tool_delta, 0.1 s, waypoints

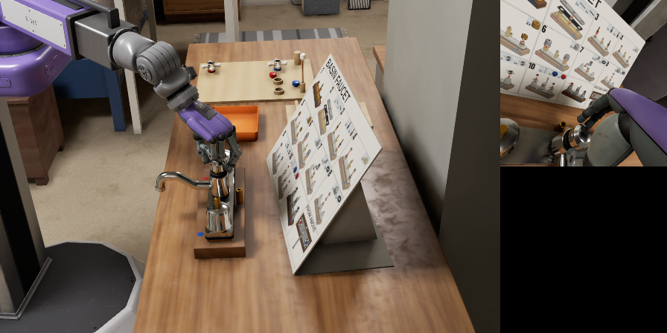R -92 689 1132, -2 100 0, 90 1 -44, 40, tips 15 20 122, 23 75 123, 6 75 123, -8 32 78, -18 32 70. Camera 824, -2 53 85, 100 4 0

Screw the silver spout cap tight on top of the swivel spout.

R499501500498501397499t500500500i500500500m500500500r499499499l500500500
